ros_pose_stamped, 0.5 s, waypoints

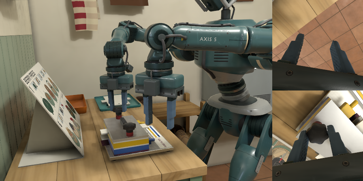R 539 -59 109, -1 0 -100, -61 79 0, 36. L 595 248 155, 0 -1 -100, -37 93 -1, 50. Base. Camera 977 726 381, -54 -81 -23, -83 56 -4
right_pose: {position: {x: 0.5389, y: -0.0590, z: 0.1087}, orientation: {x: 0.324, y: -0.946, z: -0.001, w: 0.004}}
right_gripper: {position: 0.0363}
left_pose: {position: {x: 0.5951, y: 0.2481, z: 0.1555}, orientation: {x: -0.186, y: 0.983, z: -0.005, w: 0.001}}
left_gripper: {position: 0.0504}
base: {forward: 0.0000, left: 0.0000, turn_left: 0.000}

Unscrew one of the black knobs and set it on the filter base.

right_pose: {position: {x: 0.5396, y: -0.0593, z: 0.1090}, orientation: {x: 0.778, y: -0.629, z: -0.006, w: -0.001}}
right_gripper: {position: 0.0000}
left_pose: {position: {x: 0.5952, y: 0.2478, z: 0.1550}, orientation: {x: -0.186, y: 0.983, z: -0.005, w: 0.001}}
